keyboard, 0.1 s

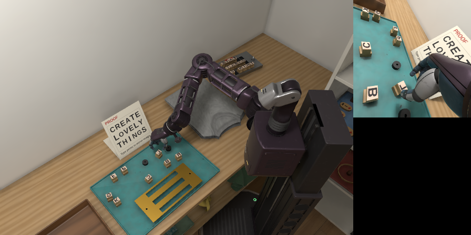R -75 1174 816, 0 100 -10, -100 0 4, 22, tips 12 16 105, 13 63 106, 5 37 62, -8 34 55, -18 33 50. Base. Camera 1246, 0 76 65, 100 -1 0

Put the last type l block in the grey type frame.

> f2 i1 e6
